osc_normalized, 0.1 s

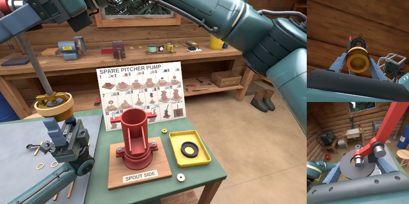R 415 153 478, -9 91 -41, 99 11 4, 91. L 418 155 299, 0 0 100, -100 -1 0, 67. Base. Head -11 34. Camera 117 -17 508, 81 -16 -57, -20 -98 0

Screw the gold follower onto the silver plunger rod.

[-0.004, 0.008, 0.011, 0.000, 0.000, 0.000, -0.48, 0.000, 0.000, 0.000, 0.000, 0.000, 0.000, -0.33, 0.000, 0.000, 0.000, 0.000, 0.000]
